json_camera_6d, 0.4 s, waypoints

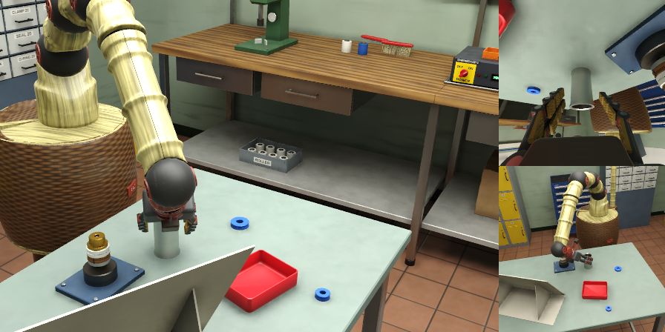R -173 121 1200, -16 34 93, -98 7 -19, 75. Camera 704, 2 -91 -42
{"arm": {"position": [-0.173, 0.121, 1.200], "rotation": [0.131, 0.939, -0.318, -0.978, 0.071, -0.195], "gripper": 0.075}}

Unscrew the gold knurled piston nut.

{"arm": {"position": [-0.185, 0.100, 1.149], "rotation": [-0.262, 0.790, -0.555, -0.958, -0.143, 0.250], "gripper": 0.045}}
